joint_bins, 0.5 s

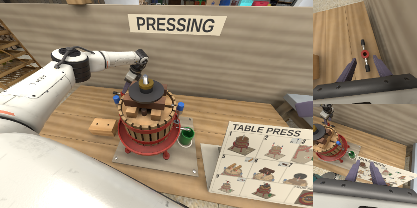R joints 134 60 -80 128 -65 92 50, 350 -176 400, 45 21 -87, 42 -91 0, 38. L joints 89 31 -108 51 -105 91 121, 584 440 80, -9 49 -86, 99 17 -1, 64. Torso joints 261. Base. Camera 144 31 529, 63 27 -73, 39 -92 0

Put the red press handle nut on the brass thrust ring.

128 128 128 128 128 128 128 76 124 121 129 111 130 128 127 128 128 128 128 128
